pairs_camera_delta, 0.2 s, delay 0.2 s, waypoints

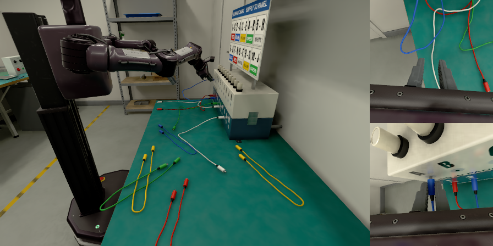R 170 -293 1165, 58 39 72, 2 87 -49, 11. L -76 -281 1220, 56 80 21, -32 44 -84, 24. Base. Camera 449, -2 -89 -46

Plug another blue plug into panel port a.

R: position x=+11 y=-2 z=-1 rotation rx=+0.5 ry=+0.3 rz=-0.1 grip=-11 | L: position x=+1 y=+1 z=+1 rotation rx=+0.1 ry=+0.0 rz=-0.1 | base forward=+0 left=+0 turn_left=+0.0
